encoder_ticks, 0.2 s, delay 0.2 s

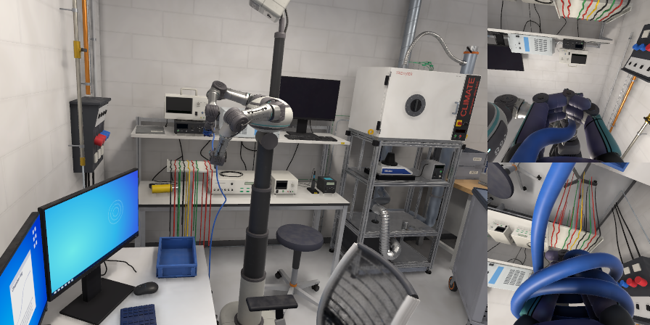R joints 107 4 63 95 103 94 -117, 306 -68 1413, 1 -50 -87, 94 31 -17, 0, tips 0 23 79, 8 -18 87, -8 -17 88. L joints 88 31 28 93 57 -62 100, 290 41 1357, 1 -100 -3, 100 1 0, 0, tips 0 -17 72, 8 12 69, -8 12 69. Torso joints 811. Camera 500 1701 1756, -21 -94 -26, -98 20 8
3268,2098,2764,3129,3214,3114,715,0,0,23,79,8,-18,87,-8,-17,88,3045,2400,2372,3110,2695,1343,3190,0,0,-17,72,8,12,69,-8,12,69,811

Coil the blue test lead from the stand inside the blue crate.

3269,2099,2764,3131,3214,3114,715,0,0,25,77,8,-27,77,-8,-28,75,3046,2401,2371,3110,2695,1343,3190,0,0,-19,70,8,14,64,-8,14,64,811
